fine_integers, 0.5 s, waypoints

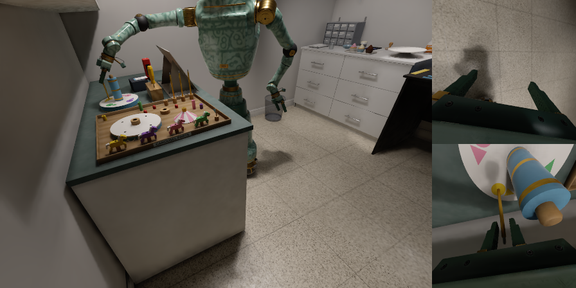R 571 -619 944, 38 -39 -84, 71 71 -1, 24. L -124 392 538, 8 46 -89, 84 45 31, 110. Base. Camera 1450 408 1233, -78 -30 -55, -32 94 -6
57058,-61931,94365,9955,24031,-3031,2397,-12416,39246,53815,-14205,-25362,-6750,11000,0,0,0

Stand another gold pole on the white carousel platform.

56967,-61229,101007,9963,24029,-3017,2397,-12433,39280,53817,-14207,-25362,-6749,11000,-3,-19,1
